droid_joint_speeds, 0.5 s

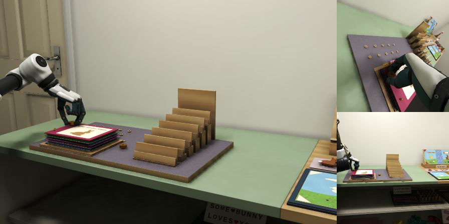R joints -4 10 102 -25 -84 70, 371 -380 78, 0 0 -100, 37 -93 0, 18, tips 15 30 125, 23 63 126, 6 63 126, -10 40 66, -21 40 59. Torso joints 432. Base. Camera -793 -989 400, 95 21 -23, 21 -98 -1

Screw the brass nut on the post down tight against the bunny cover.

[0.01, 0.00, -0.01, -0.01, -0.03, 0.04, 1.00, 0.008, 0.054, -0.023, -0.003, -0.026, -0.010, -0.002, -0.023, -0.012, 0.000, 0.000, -0.009, 0.001, 0.000, -0.007, 0.000, 0.000, 0.000, 0.000]
